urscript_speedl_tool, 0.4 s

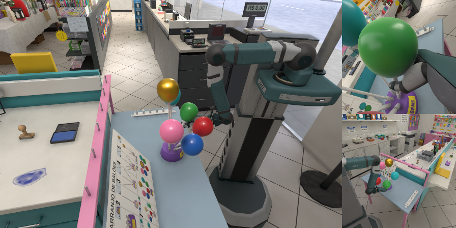R 90 676 795, -86 16 -48, -41 35 84, 14, tips 15 26 125, 15 67 126, 7 43 74. Base. Camera 673, 2 60 80, 100 -3 0

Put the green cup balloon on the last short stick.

speedl(in_tool([-0.071, 0.000, -0.092, -0.11, -0.01, 0.00]), a=5)
rq_move(171)
set_thumb([0.000, -0.017, 0.000])
set_index([0.000, 0.018, 0.000])
set_middle([0.000, 0.000, 0.000])
set_base([0.000, 0.000, 0.000])
